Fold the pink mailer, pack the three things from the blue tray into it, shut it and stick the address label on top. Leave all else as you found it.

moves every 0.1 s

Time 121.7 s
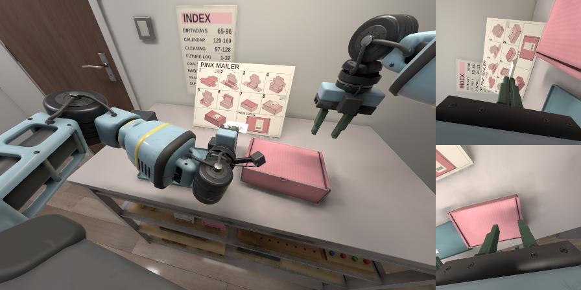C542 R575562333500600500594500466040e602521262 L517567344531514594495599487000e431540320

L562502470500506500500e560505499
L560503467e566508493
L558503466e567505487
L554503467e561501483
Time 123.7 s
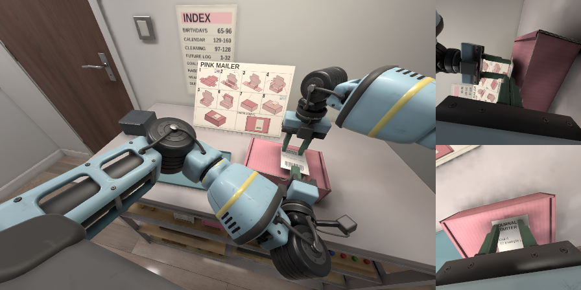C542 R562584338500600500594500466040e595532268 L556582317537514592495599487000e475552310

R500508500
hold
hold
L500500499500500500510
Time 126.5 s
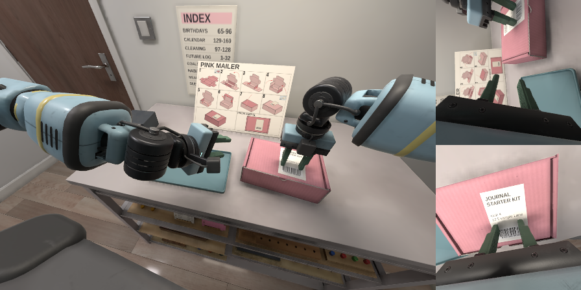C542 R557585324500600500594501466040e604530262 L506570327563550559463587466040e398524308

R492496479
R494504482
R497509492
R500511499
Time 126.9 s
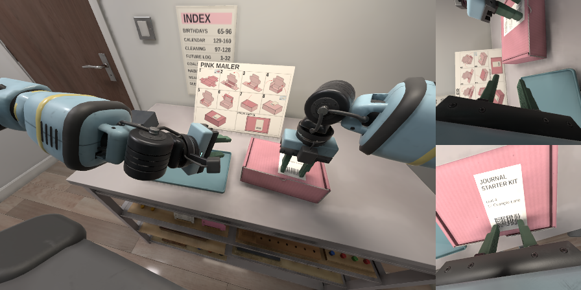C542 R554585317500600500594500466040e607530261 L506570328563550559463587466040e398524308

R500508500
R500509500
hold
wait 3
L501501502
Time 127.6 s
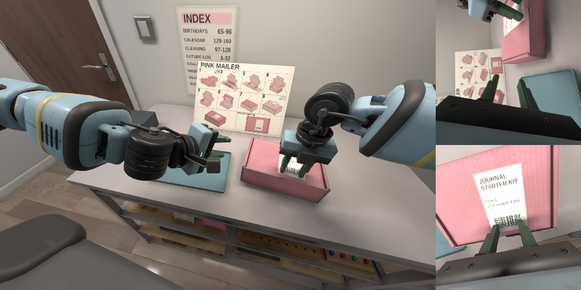C542 R554586317500600501594501466040e607531261 L506570328563550559463587466040e398524309

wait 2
L500501501
hold
R500507500
R500499500
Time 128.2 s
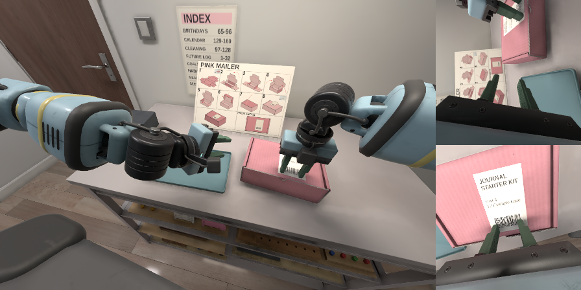C542 R554585317500600501594501466040e607531261 L506570328563550559463587466040e398524309

R503487499499501499520
R517470494503501498500
R534460486506500498500e526478471
R548465480507500498500
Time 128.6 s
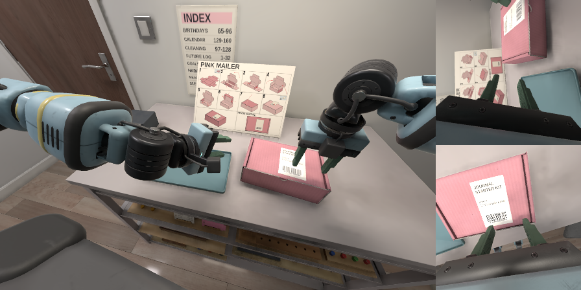C542 R564573313502600507594500466060e612525255 L506570328563550559463587466040e398524308

R555474478505500498500
R558481477504500498500
R558484477504500498500
R558486477504500498500e526500452
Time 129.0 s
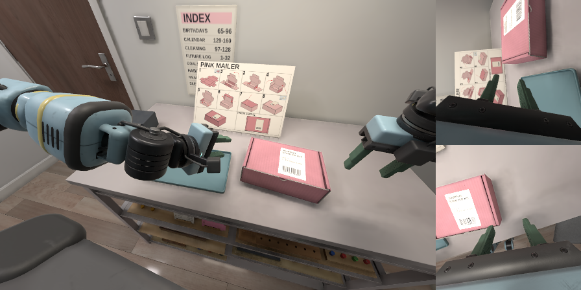C542 R589565303505599514594500466060e627524235 L506570328563550559463587466040e398524308

R554487478503500499500
R534492486502500499500
R512497495
hold
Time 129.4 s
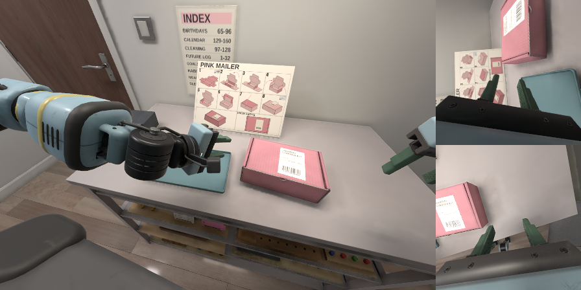C542 R601562298506598517594500466060e633524223 L506570328563550559463587466040e398524308

R499500501
hold
hold
hold
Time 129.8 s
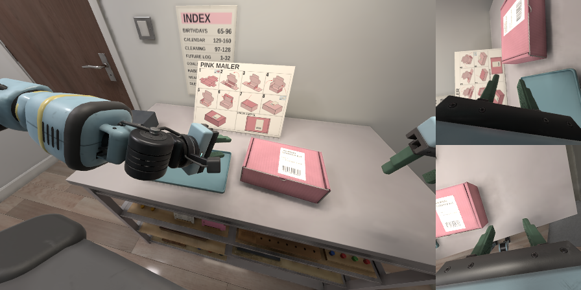C542 R601562299506598516594500466060e632524223 L506570328563550559463587466040e398524308

hold
hold
hold
hold
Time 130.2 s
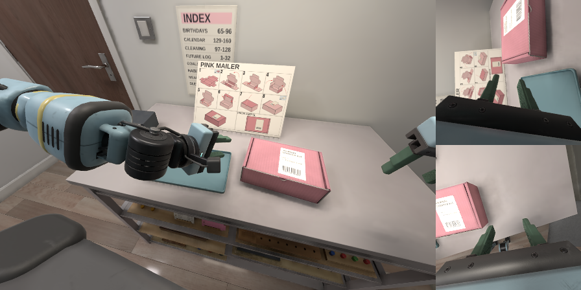C542 R601562299506598516594500466060e633524223 L506570328563550559463587466040e398524308

hold
hold
hold
hold
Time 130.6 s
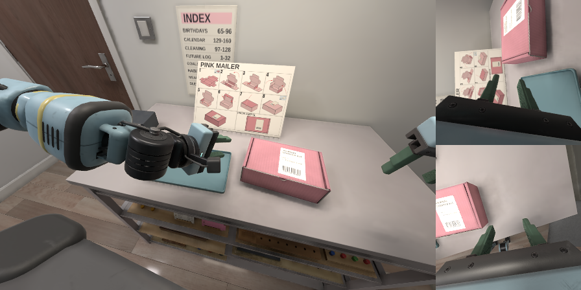C542 R601562299506598516594500466060e633524223 L506570328563550559463587466040e398524308

done
